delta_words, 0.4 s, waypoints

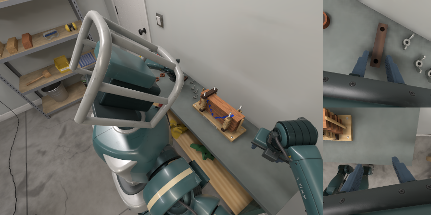R 303 532 212, 18 97 19, 74 0 -67, 64. L 54 718 843, 33 87 37, 74 0 -67, 37. Base. Camera 750, -8 76 64, 99 11 0

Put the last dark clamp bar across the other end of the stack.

R right 0 L down 13 tipaway 0 B500500500
